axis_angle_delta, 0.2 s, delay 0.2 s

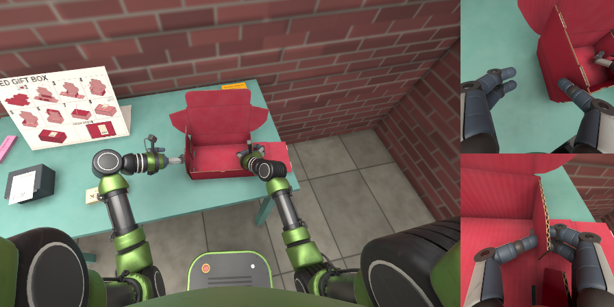R 582 -111 21, 81 -12 -58, 2 -97 23, 0, tips 0 -6 126, 12 9 131, -12 6 129. L 500 199 131, 62 -30 -73, -30 -94 13, 65, tips 0 41 141, 12 -40 142, -12 -40 142. Base. Camera 97 -1 816, 50 -2 -86, -4 -100 0

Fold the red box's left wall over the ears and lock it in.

right position: -0.1 0.1 -0.8; rotation: -0.07 -0.94 0.34 4.3; thumb: 0.0 1.4 -1.1; index: 0.0 -1.5 -1.0; middle: 0.0 -1.2 -0.7
left position: 1.2 -5.9 -2.3; rotation: -0.37 0.54 0.75 15.9; gripper: 6.5; thumb: 0.0 0.0 0.0; index: 0.0 0.0 0.0; middle: 0.0 0.0 0.0
base: 0.0 0.0 0.0
